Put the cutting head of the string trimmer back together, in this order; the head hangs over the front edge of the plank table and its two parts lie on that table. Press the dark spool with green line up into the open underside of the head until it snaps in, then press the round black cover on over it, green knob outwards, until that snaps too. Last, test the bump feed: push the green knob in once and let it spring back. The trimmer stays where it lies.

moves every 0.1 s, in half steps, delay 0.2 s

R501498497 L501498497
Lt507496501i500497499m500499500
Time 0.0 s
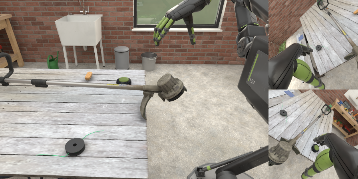C531 R550552464499600500400499505096t515488623i521606624m504606625r487607622l472604602e635516509 L533543398500600500600500496096t515512623i521394624m504394625r487393622l472396602e567516324

Lt537474501i501491496m500491499r500496499
Lt557443487i503475486m500478495r499487495l497496497
Lt549419467i505470479m500462483r497472485l494491493
Lt509414453i504473478m500465479r496470480l490484486
Lt485440465l491484485
Lt480470482m501491492r498490491l494490489
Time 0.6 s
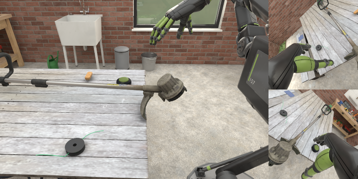C531 R550552464500600500400500505096t515488623i521606624m504606625r487607622l472604602e635516509 L532543398500600500600500496063t580443602i525368609m504361615r485371612l468391600e567516324

Lt487489494i501495494r499495495
Lt493495498i501496496l499497496
Rt507504501i500503499m500501500 Lm500499499l499497497
Rt537527501i501509496m500509499r500504499 Li501497496m500498498
Rt557557487i503525486m500522495r499513495l497504497 Lt501500500i500497497l499498497
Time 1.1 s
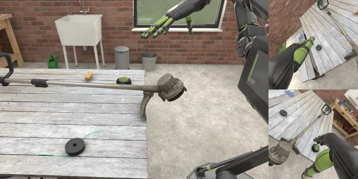C531 R550552464500600500400500505096t515488623i521606624m504606625r487607622l472604602e635516509 L533543398500600500600500496030t557397575i526358599m505346602r483355597l461380589e567516324

Rt549581466i505530479m500538483r497528485l494509493 Lt500500499i500499499l499498497
Rt509586453i504527478m500535479r496530480l490516486 Ll500499499
Rt486560464l491516485 Lt497499500i500499499
Rt480531481i501505495r498509492l495508492 Lt494498501
Rt489509495i499500500m501500500l498502497 Lt498499501l500499499
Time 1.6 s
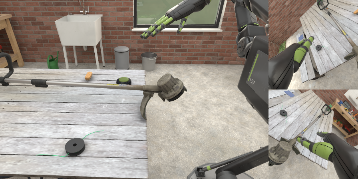C531 R550552464500600500400500505043t575584585i526637604m504648607r484638604l465615595e635516509 L532543398500600500600500496031t557397574i527356597m505346601r483355597l460376584e567516324

Rt495494506i493477517m500474518r500489509l499499501 Lt501500500
Rt493478513i490443526m500427519r502446521l502476513
Rt483464512i494423518m501401483r506408496l510438506
Rt471457501i498440505m502426453r507417456l515426476 Lt501500500
Rt473464494i500469497m502468458r503456448l511451456
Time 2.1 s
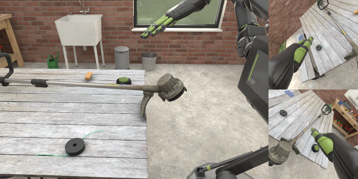C531 R550552464500600500400500505000t554587586i517599626m504597626r484605619l463603601e635516509 L532543398500600500600500496031t555396574i527355595m505346601r483355597l460376584e567516324

Rt482478494i500491498 Lt501500500
Rt492491498i500496499m500499493l503499486 Lt499500500
Rt495498497i501496499r500500497l501500496
R502498499t497498498i501496499m500500497
R503498503500502500500
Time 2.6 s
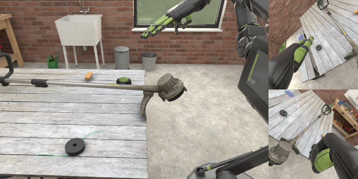C531 R550552464499600500400500505000t524546583i517551626m506544576r490540567l478539561e635516509 L533543398500600500600500496031t555396574i527355595m505346601r483355597l460376584e567516324

R505496513498504501500t499499499
R507496523496506501500e517514511
R508496531494508500500e522518513
R512498538492510501500e524526517
R515500544489512500500e528534522
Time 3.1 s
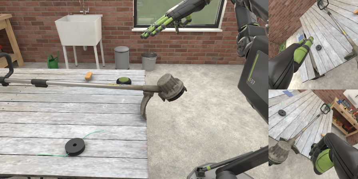C531 R551552468499600498400499508000t521544581i518548625m506544574r490540566l478539560e638519511 L532543398500600500600500496031t555396574i527355595m505346601r483355597l460376584e567516324

R516504547487512501500e528540523
R517510549485512499500e528546523
R516516547482512498500e525552525
R515520546481510496500e519558527
R513526540481506496500e514562527
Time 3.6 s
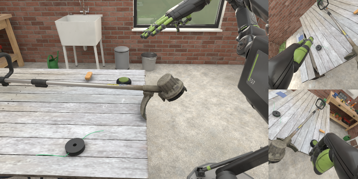C531 R555554480498599485402501519000t521544581i518548625m506544574r490540566l478539560e645531518 L533543398500600500600500496031t555396574i527355595m505346601r483355597l460376584e567517324

R510532531479504495500
R505538519478500493500
R501540508480496493500e489568521
R497540497482492492500e476568520
R492540486484490491500e464568518
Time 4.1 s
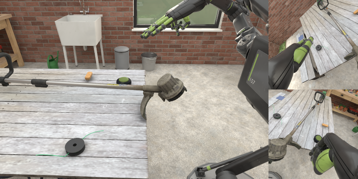C531 R557562489501594465403509522000t521544581i518548625m506544574r490540566l478539560e646548524 L533543398500600500600500496031t555396574i527355595m505346601r483355597l460376584e567516324

R487538477486486492500e454558513
R483534468488482492500e450548510
R483530461492480490500e445538506
R483524455496478491500e441532501
R484518453499478492500e440520499 Le500498504
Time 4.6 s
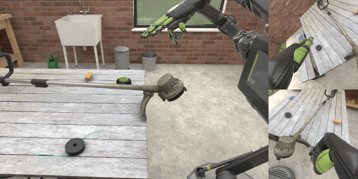C531 R555573484513587453402519507000t521544581i518548625m506544574r490540566l478539560e634563528 L533543398500600500600500496031t555396574i527355595m505346601r483355597l460376584e567517324

R486514452502478493500e444510494
R488510453506478493500e444500494 Le499502503
R490508457508480493500e447496490
R492504462509482495500e454490492 Le499502503
R493504466509484496500e462488491
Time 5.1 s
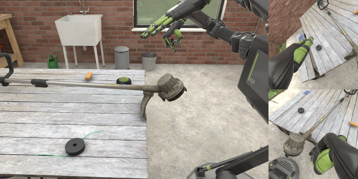C531 R551578472529586458404527488000t521544581i518548625m506544574r490540566l478539560e618565527 L532544398500600500600500496031t555396574i527355595m505346601r483355597l460376584e567517324

R496500472509486496500e469482491
R498500477509488496500e471486492
R499498481510492498500e478488493
R501498485508494499500e483490494
R500498489504496499500e490490495
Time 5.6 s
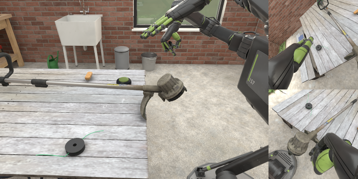C531 R549579465538588470408532478000t521544581i518548625m506544574r490540566l478539560e609561524 L532543398500600500600500496031t555396574i527355595m505346601r483355597l460376584e567517324

Re495496498
hold
hold
hold
hold
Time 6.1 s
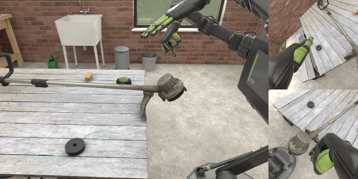C531 R549579464539588473409533477000t521544581i518548625m506544574r490540566l478539560e608560524 L532543398500600500600500496031t555396574i527355595m505346601r483355597l460376584e567517324

hold
hold
R505496496
hold
R503496497
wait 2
R478502483 L486518492
R452506465 L468540489501502502500
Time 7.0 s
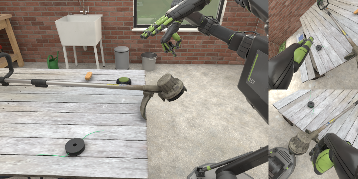C531 R549579464539588473409533477000t521544581i518548625m506544574r490540566l478539560e608560524 L532543398500600500600500496031t555396574i527355595m505346601r483355597l460376584e567517324

R427514449502498499500 L448562481501504502500
R415522440 L438574479501506502500
R421536434501500502500 L434584478
R442546439 L432586479501504502500
R478548455e474508482 L433586481501506502500
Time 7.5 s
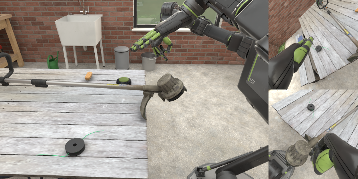C531 R532583453540588474409534476000t521544581i518548625m506544574r490540566l478539560e589560515 L520558395499600500600501493031t555396574i527355595m505346601r483355597l460376584e561527319

R507544474 L432586479501506502500
R515526490 L431588477501506504500e482552486
L429588478501506504500
L427588477501506504500
L425588477
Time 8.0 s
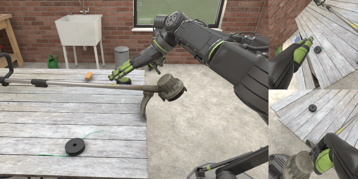C531 R528593445539588474409533476000t521544581i518548625m506544574r490540566l478539560e586562513 L501582390498600500599502488031t555396574i527355595m505346601r483355597l460376584e555542315

L428588478501504502500
L430588480501506504500
L430588480501506504500
L433590481501504504500
L436594484501504504500
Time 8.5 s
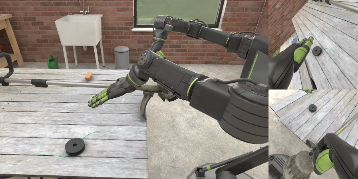C531 R528594445539588474409533476000t521544581i518548625m506544574r490540566l478539560e586562513 L481607384497600501598503483031t555396574i527355595m505346601r483355597l460376584e551557318

L441596486501506504500
L451594489
L461584493501502504500
L473570496
L482552498
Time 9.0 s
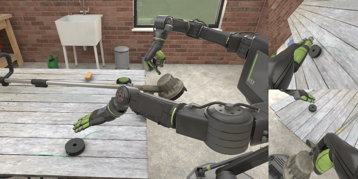C531 R528594445539588474409533476000t521544581i518548625m506544574r490540566l478539560e586562513 L465633380496600501598504478031t555396574i527355595m505346601r483355597l460376584e549573327

L491528499
hold
hold
hold
hold
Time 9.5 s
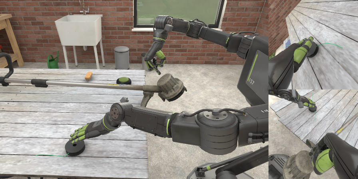C531 R528594445539588474409533476000t521544581i518548625m506544574r490540566l478539560e586562513 L462643380495600501597505478031t555396574i527355595m505346601r483355597l460376584e549578331

R501498497
L504496499
L505494496
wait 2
L502498499
hold
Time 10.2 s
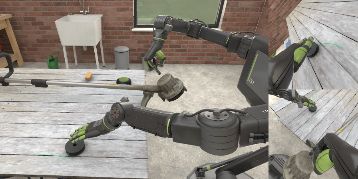C531 R528594445539588474409533476000t521544581i518548625m506544574r490540566l478539560e586562513 L462642380495600501597505478031t555396574i527355595m505346601r483355597l460376584e549578330

L502500499
L504504499
L504508499
L504510499
L501508497
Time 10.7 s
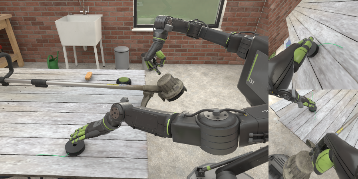C531 R528594445539588474409533476000t521544581i518548625m506544574r490540566l478539560e586562513 L462643380495600501597505478031t555396574i527355595m505346601r483355597l460376584e549578331

L501508497
L504508499
L504510499
L501508497
L501508497
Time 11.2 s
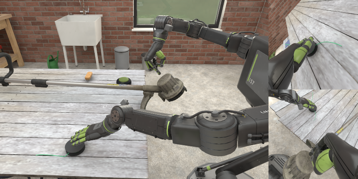C531 R528594445539588474409533476000t521544581i518548625m506544574r490540566l478539560e586562513 L462646380495600501597505478031t555396574i527355595m505346601r483355597l460376584e549580332

L504508499
L504508499
L502508499
L502508499
L504508499
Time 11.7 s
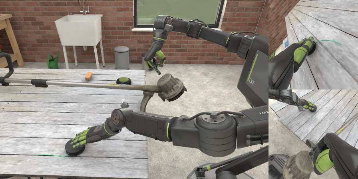C531 R528594445539588474409533476000t521544581i518548625m506544574r490540566l478539560e586562513 L462649380495600501597505478031t555396574i527355595m505346601r483355597l460376584e549582333

L503508497
L503508497
L503508497
L501508497
L502508499
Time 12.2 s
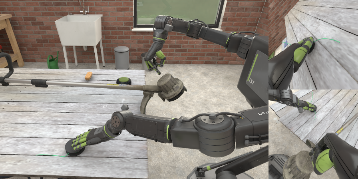C531 R528594445539588474409533476000t521544581i518548625m506544574r490540566l478539560e586562513 L462652380495600501597505478031t555396574i527355595m505346601r483355597l460376584e550583334

L504508499
L504508499
L501508497
L502508499
L504508499m500501501
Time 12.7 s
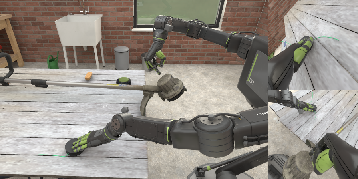C531 R528594445539588474409533476000t521544581i518548625m506544574r490540566l478539560e586562513 L462655380495600501597505478031t555396574i527355595m505346601r483355597l460376584e550585335

L504498499m500501500
Li500501502
Li500501500m500501500r500502502
Lm500499498
Li500501501
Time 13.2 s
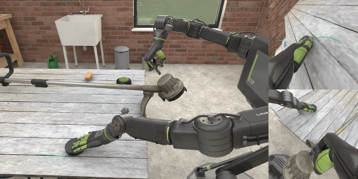C531 R528594445539588474409533476000t521544581i518548625m506544574r490540566l478539560e586562513 L462656380494600501597506478030t555396574i527355596m504347603r483354597l460376584e550585335

Lm500499497r499501501
L506500498m500499497
L513500501499496498500m500499497
L523500504499488498500m500499496r500501502
L533500507501482497500m500498495
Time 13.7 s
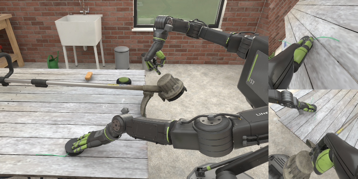C531 R528594445539588474409533476000t521544581i518548625m506544574r490540566l478539560e586562513 L462655380494600501597506478029t555396574i527356596m504347603r482355597l460376584e550585335

L540498510501476497500m500497494r500502502
L546494514499470498500m500499500r500504503
L550494519499466498500m500502504r500503503
L548492518499466498500m500502504r500501501
L547492516499466498500r500501501
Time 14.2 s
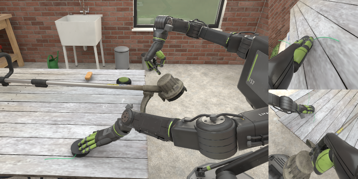C531 R528594445539588474409533476000t521544581i518548625m506544574r490540566l478539560e586562513 L471655383494600500600506500031t555396574i527356597m504344599r482356598l460376584e549582332

L545492517499466498500r501500500
L541492517499466498500r500499499
L535490514499468498500r500498498
L533494513500472500500
L528500511500478500500
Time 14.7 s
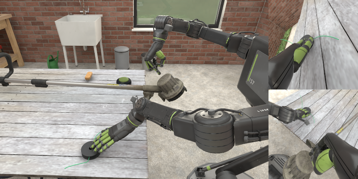C531 R528594445539588474409533476000t521544581i518548625m506544574r490540566l478539560e586562513 L482653388495600498595506531030t555396574i527357597m504346602r482356598l460376584e549581337

L522502507499484498500
L513500501499490498500
hold
hold
L497494493500510500500
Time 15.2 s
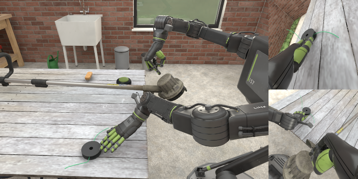C531 R528594445539588474409533476000t521544581i518548625m506544574r490540566l478539560e586562513 L488653390496600497589505546030t555396574i527357597m504346602r482355597l460376584e549582340

L492490486500522500500
L487488477501530502500
L484490474503536501500
L483494472502538499500
L481498473500538500500
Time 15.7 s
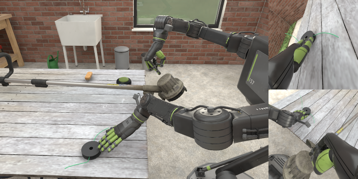C531 R528594445539588474409533476000t521544581i518548625m506544574r490540566l478539560e586562513 L485652387495600498595506530030t555396574i527357597m504346602r482355597l460376584e549580332

L480500476500532500500
L484500480503524501500
L491498486503514501500
L498498494
hold
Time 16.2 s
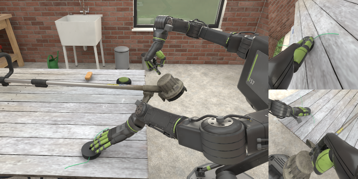C531 R528594445539588474409533476000t521544581i518548625m506544574r490540566l478539560e586562513 L480652381494600500600506502030t555396574i527357597m504346602r482355597l460376584e550578323

hold
hold
L502502499
L502506499
L501506497
L501506497
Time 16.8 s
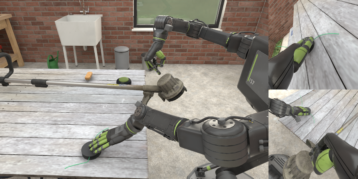C531 R528594445539588474409533476000t521544581i518548625m506544574r490540566l478539560e586562513 L480653381495600500600505501030t555396574i527357597m504346602r482355597l460376584e550579324

L504506499
L504506499
L502506499
L502506499
L504508499
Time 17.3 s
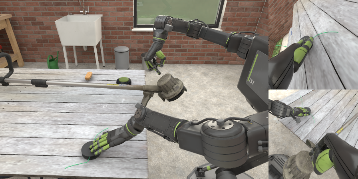C531 R528594445539588474409533476000t521544581i518548625m506544574r490540566l478539560e586562513 L480655381494600500600506501030t555396574i527357597m504346602r482355597l460376584e550580324

L503510497r500501501
L501498497m500501500
Lr500502503
Li500502502
Lm500500501
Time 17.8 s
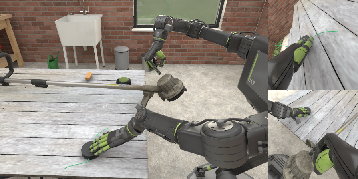C531 R528594445539588474409533476000t521544581i518548625m506544574r490540566l478539560e586562513 L480655381493600500600507501030t555396574i527356596m504347602r482354596l460376584e550580324

Lm500500501r501502502
hold
L506500498
L513500501499494498500r500502502
L521500505499488498500
